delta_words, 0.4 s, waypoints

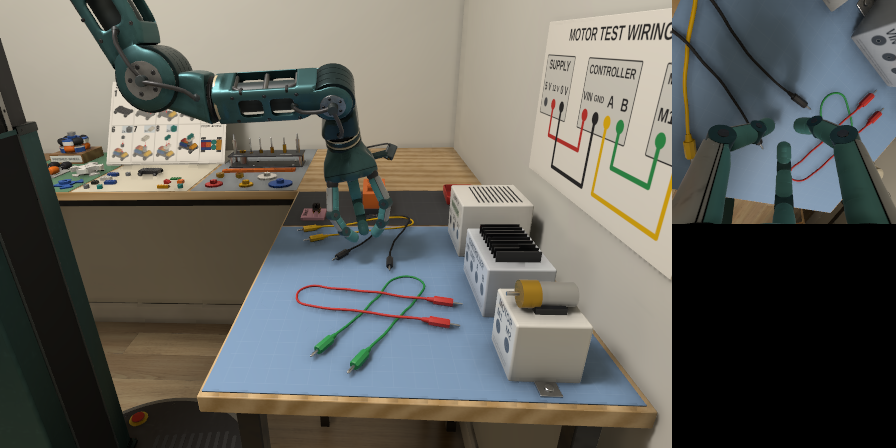R 39 303 689, 19 96 -20, -1 -20 -98, 27, tips 0 -22 153, 19 11 152, -19 11 153. Base. Camera 364, -1 39 92, 100 3 0

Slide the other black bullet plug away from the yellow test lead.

R left 17 up 2 away 8 tipaway 5 cw 27 open 1t500499500i500500500m500500500
